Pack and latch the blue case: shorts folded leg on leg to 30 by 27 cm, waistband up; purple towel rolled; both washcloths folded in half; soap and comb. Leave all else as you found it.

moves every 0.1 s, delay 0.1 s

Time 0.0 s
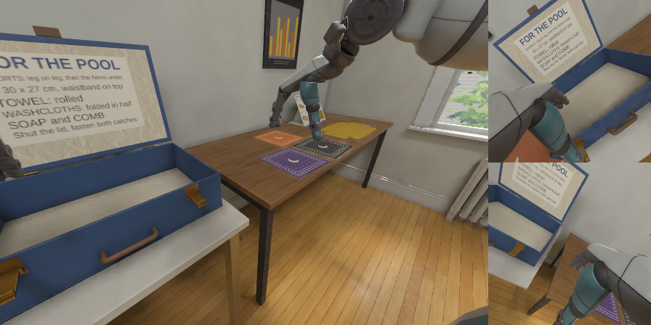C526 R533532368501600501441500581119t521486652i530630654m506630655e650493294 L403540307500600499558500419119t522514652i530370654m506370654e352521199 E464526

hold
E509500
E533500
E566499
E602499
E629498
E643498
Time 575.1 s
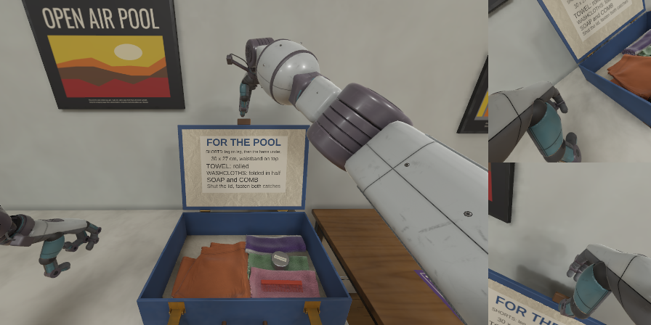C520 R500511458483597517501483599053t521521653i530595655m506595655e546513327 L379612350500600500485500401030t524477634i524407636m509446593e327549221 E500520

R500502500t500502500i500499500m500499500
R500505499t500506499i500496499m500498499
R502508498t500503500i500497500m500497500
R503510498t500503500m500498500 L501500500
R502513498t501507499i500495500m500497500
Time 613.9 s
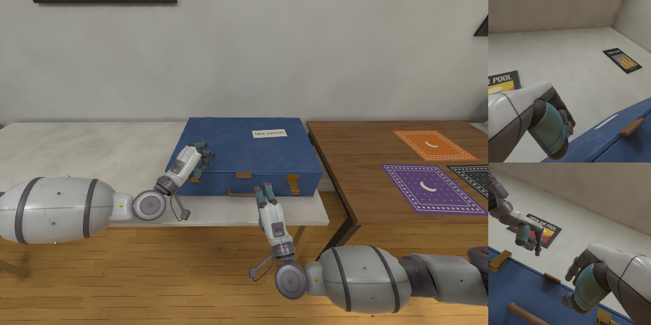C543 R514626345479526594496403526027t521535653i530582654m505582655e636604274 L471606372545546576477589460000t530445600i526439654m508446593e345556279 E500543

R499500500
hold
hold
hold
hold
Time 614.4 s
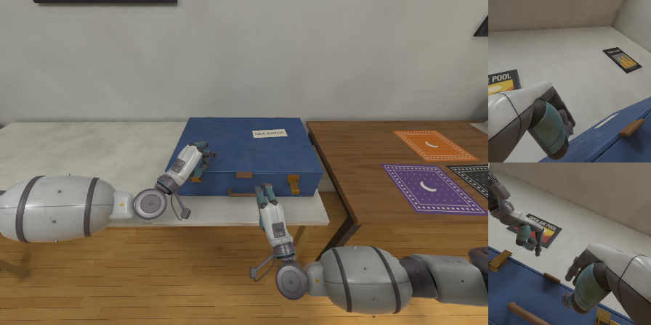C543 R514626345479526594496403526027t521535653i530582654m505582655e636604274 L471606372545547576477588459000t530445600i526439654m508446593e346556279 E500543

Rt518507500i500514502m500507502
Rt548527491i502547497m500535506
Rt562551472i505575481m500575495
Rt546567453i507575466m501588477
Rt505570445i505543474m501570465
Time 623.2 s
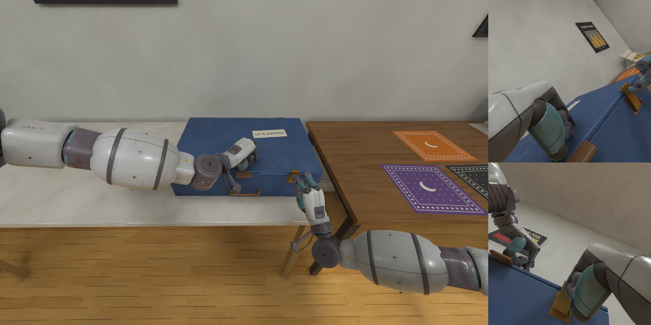C543 R549621362477503597499400503000t530555600i526558653m508554594e650590267 L509620384538577551454564438000t530446600i526439654m508446593e378543314 E500543

R500501508
R500501507i500502501
Ri499503501
hold
hold
R500501507i499503501
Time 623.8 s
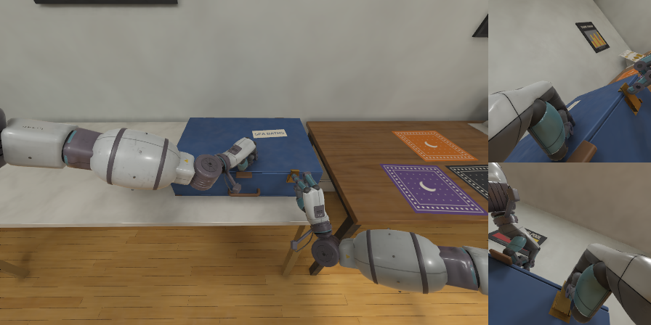C543 R549621363477503597499400503000t530554600i526558653m508554594e650590267 L509620384538577551454564438000t530446600i526439654m508446593e378543315 E500543

R500501504
R500501499i499504501
R500501492
R500500485499500500500
R501498480497500499500i500501500
R502497478495500499500i500499500
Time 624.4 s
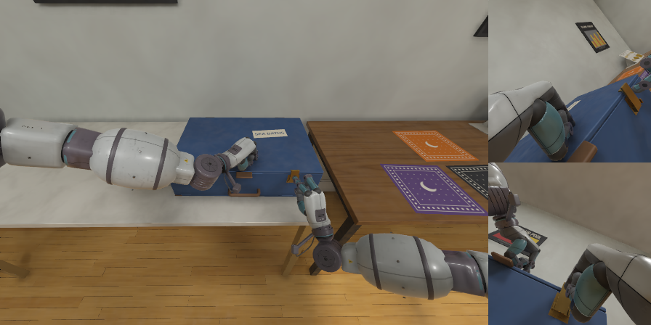C543 R549621358477504597499400504000t530554600i526561654m508554594e651590265 L509620384538577551454563438000t530446600i526440654m508446593e378543314 E500543

R502496479494500499500
R503496481495500499500e510488489
R502496486496499499500
R502497491 Li500505498
R501499495
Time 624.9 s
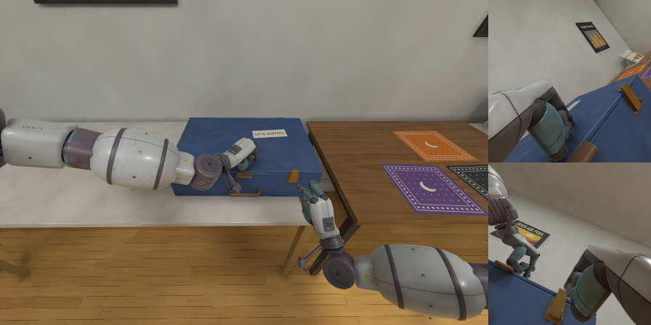C543 R550620349477513596497401513000t530555600i526560654m508554594e656585259 L509620384538577551454564438000t530446600i526440654m508446593e378543314 E500543

hold
hold
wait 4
R501501502 Li500504498
Li500503498
hold
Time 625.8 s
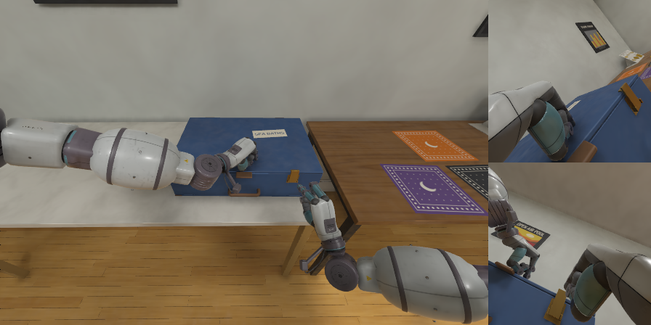C543 R550620348477513596497401513000t530555600i526560654m508554594e656584258 L509620384538577551454563438000t530446600i526440654m508446593e378543314 E500543

Li500502499
hold
R500500500499501500500 L500502500
R501500499 L499495500i500501499
R503499498499500499500 L499486499
R504498497498500499500 L498475497e494480496
R505497495 L496471495i500499501e494477495
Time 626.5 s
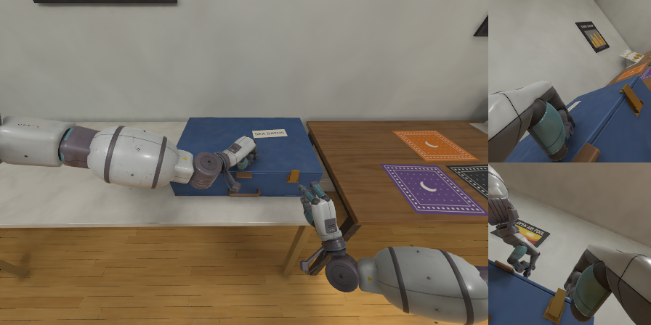C543 R551619347477514596497401514000t530555600i526560654m508554593e657583256 L509617384538578551454563438000t530446600i526441653m508446593e377541313 E500543

R506497494498500500500 L492474494500498500500e492479493
R507498495497500499500 L487479492501497500500i500499500e489486490
R506498496 L481481491501496499500e484488486
R506498495497500499500 L474484489501496499500i500501500e478490481
R506497495 L468484487501496499500e472492475
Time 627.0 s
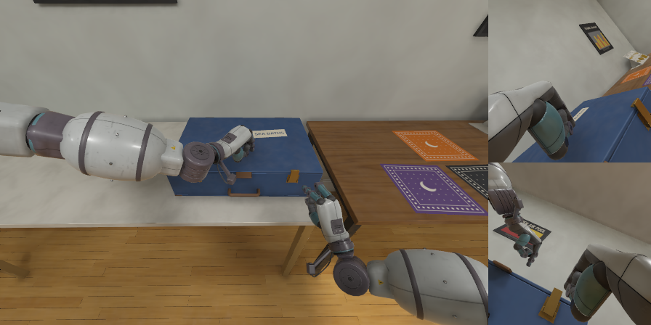C543 R553618345478519596496402518000t530555600i526560654m508554594e660579253 L504605380536577553456564437000t530445600i526440653m508446593e371532309 E500543

R506497495498500500500 L464484485501497500500e469493470
R506498494497499500500 L460487484500497500500e468495466
R507497495497500499500 L458488484501496500500e466499462
R507497495498500499500 L456490483501496499500i500501500e466502458
R506498495498500499500 L456492483501496499500
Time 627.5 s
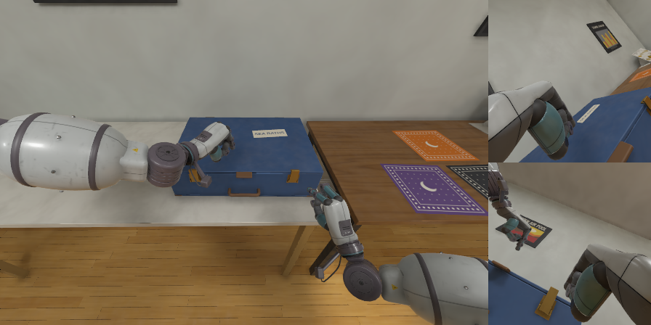C543 R557617342478524595494403523000t530555600i526560654m508554594e663574248 L483597372533575557462566435000t530445600i526440654m508446593e352530289 E500543

R506498495497500499500 L456494483500496499500e464513450
R506497495497500500500 L457496483500496500500
R507497495498500500500 L459498484501497500500
R507497495498500500500 L462498485501497500500
R506498496498500499500 L463501486501496499500
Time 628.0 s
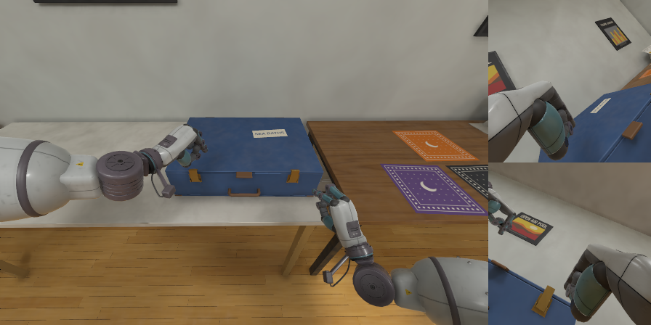C543 R560616339478527593494404527000t530555600i526560654m508554594e665570244 L464594365530574559466567434000t530446600i526440654m508446593e339535269 E500543

R506498496497500499500 L464501485501496499500
R506497495497500499500 L464502485501496500500
R507497495 L464501485501496500500
R507497495498500500500 L464501485500496500500
R507498495497500500500 L464501486501496500500
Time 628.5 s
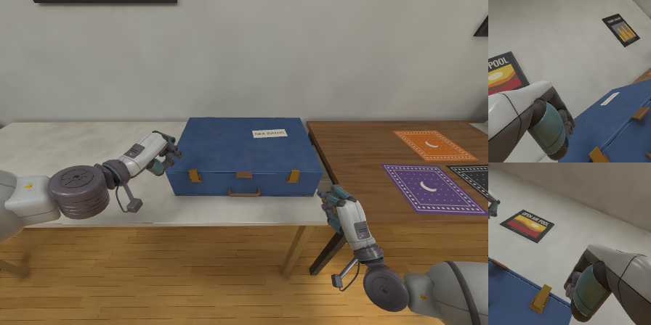C543 R563614337478532592492405531000t530555600i526560654m508554593e667566239 L445594357527573563471568433000t530446600i526440654m508446593e330541245 E500543

R506497495497500499500 L463502486501496500500
R506498495498500499500 L463503485501496499500
R506497495498500499500 L463504485501496499500
R507498495497500499500 L463504485501496500500
R507497495 L463504485500496500500
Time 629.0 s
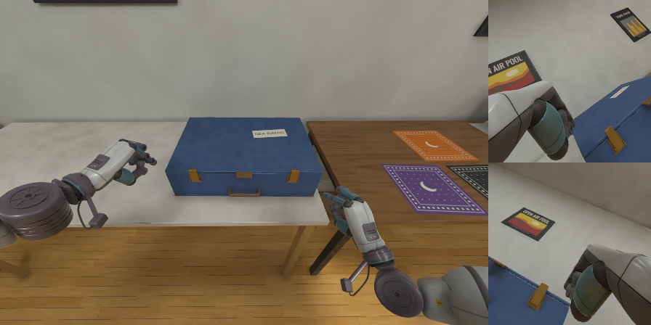C543 R566613334478536591491407535000t530555600i526560654m508554594e669561234 L427595350523572566477570432000t530446600i526440654m508446593e327545221 E500543

R506497495498500500500 L465505485500496500500
R506498496498500500500 L467505487501496499500e505510460
R505498497498500500500 L472505489501497500500
R504499498498500499500 L479504492501498500500
R502499499 L487503495500498500500
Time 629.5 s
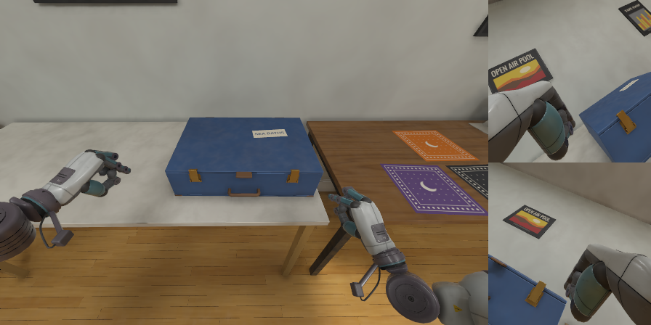C543 R569612332478540589491408539000t530555600i526560654m508554594e671557229 L409597343519571568481571432000t530446600i526440654m508446593e328549200 E500543

L494502498
hold
hold
hold
hold
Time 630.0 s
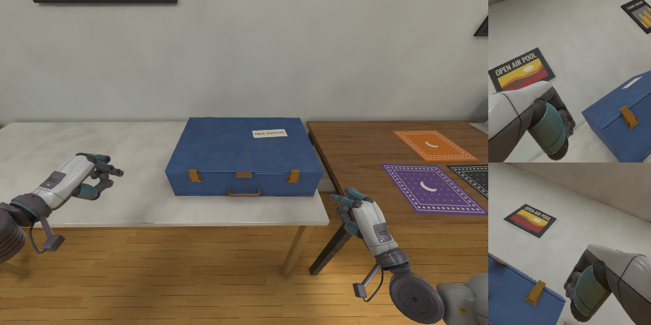C543 R570612332479541589490409540000t530555600i526560654m508554594e671556228 L406598342518571569482571432000t530446600i526440654m508446593e329550195 E500543

hold
R500500499
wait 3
Lt500499502i500496501
Lt499501519i498479505m500498514
Lt496520545i497458505m499485539
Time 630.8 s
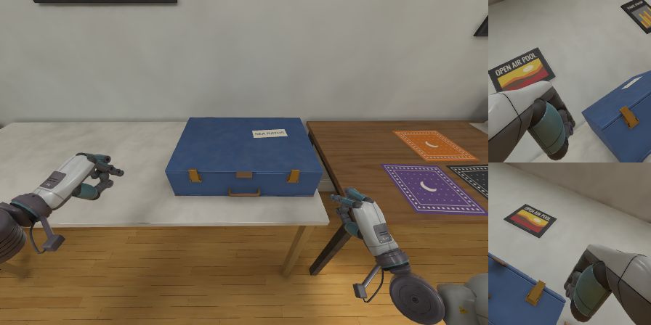C543 R570612331479541589490409540000t530555600i526560654m508554594e671556228 L406598342518571568482571432000t530446601i526439654m508446594e329549196 E500543

Lt493555551i500444501m498450556
Lt494561533i504451497m498435546
Lt496546509i504473496m499447521
Lt498523497i505486496m500471502
Lm500485499
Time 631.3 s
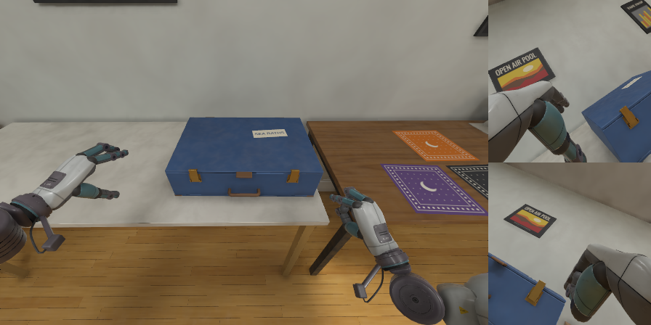C543 R570612331479541589490409540000t530555600i526560654m508554593e671556228 L406598342518571568482571432108t522507654i527376655m506382655e329549196 E500543

hold
hold
Rt499500504i500504502m500500501 Li500499500m500498500
Rt498497523i498523505m500502516
Rt495475547i500546504m498516540
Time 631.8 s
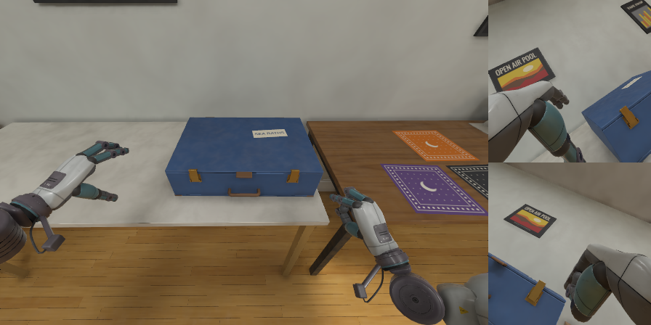C543 R570612331479541589490409540000t529555606i525567656m508554597e671556228 L406598342518571568482571432119t521513652i530370653m506370654e329549196 E500543

Rt493441548i502556500m497553556
Rt494436528i505541497m498564542
Rt497458507i505530495m500553519
Rt499483498m501531503
Rt499493498m500515500
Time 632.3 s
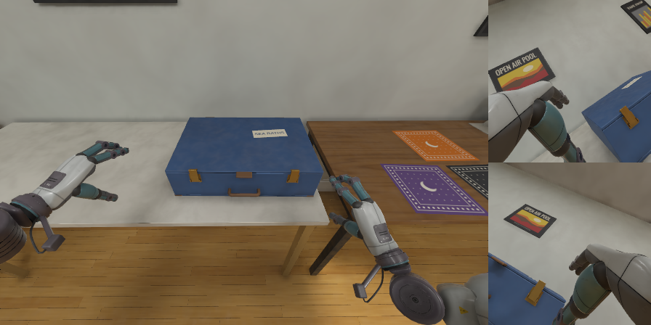C543 R570612331479541589490409540110t522491653i529623656m506620654e671556228 L406598342518571568483571432119t521513652i530370653m506370654e329549196 E500543

hold
hold
Rt500499500
hold
hold
hold
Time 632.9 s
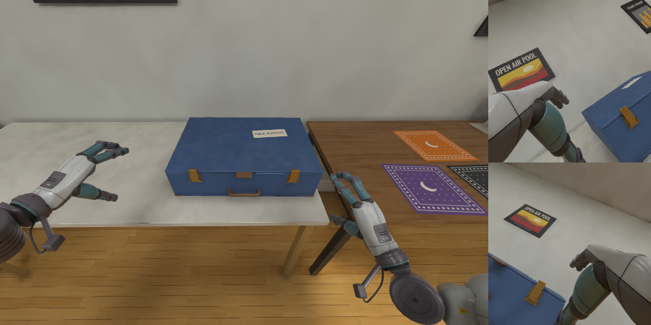C543 R570612331479541589490409540119t521486652i530628654m506630654e671556228 L406598342518571568483571432119t521513652i530370653m506370654e329549196 E500543

hold
hold
hold
hold
hold
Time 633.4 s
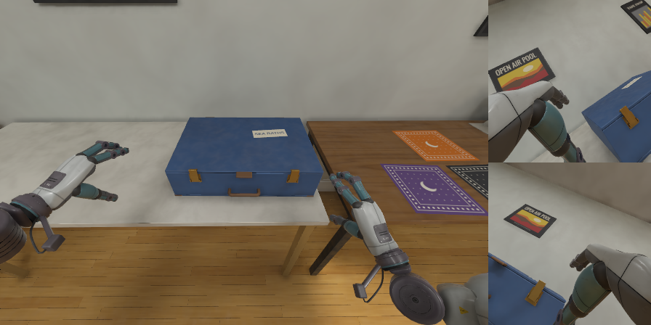C543 R570612331479541589490409540119t521486652i530628654m506630654e671556228 L406598342518571568482571432119t521513652i530370653m506370654e329549196 E500543

hold
hold
hold
hold
hold
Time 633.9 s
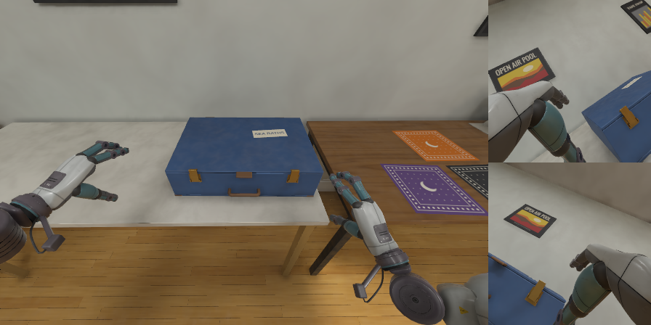C543 R570612331479541589490409540119t521486652i530628654m506630654e671556228 L406598342518571568482571432119t521513652i530370653m506370654e329549196 E500543

done
